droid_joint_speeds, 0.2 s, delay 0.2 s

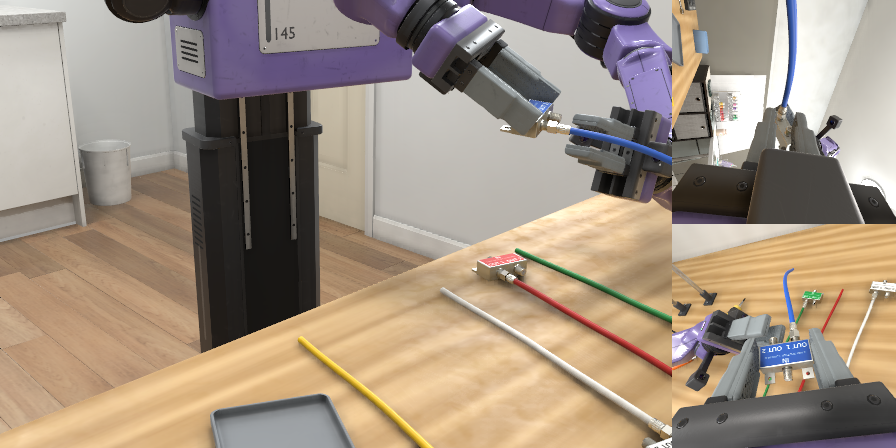R joints 147 10 31 119 8 21 148, 553 -2 217, 67 47 -57, 47 -87 -17, 54. L joints 72 39 79 74 56 -72 -28, 582 45 185, 14 -93 35, -9 34 94, 20. Torso joints 684. Camera 1106 -570 362, -81 49 -33, 52 85 -1

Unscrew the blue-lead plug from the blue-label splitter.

[0.00, -0.01, 0.00, 0.00, 0.01, 0.00, 0.00, 0.53, 0.03, -0.09, 0.02, -0.01, 0.00, 0.11, -0.05, 0.79, 0.000]
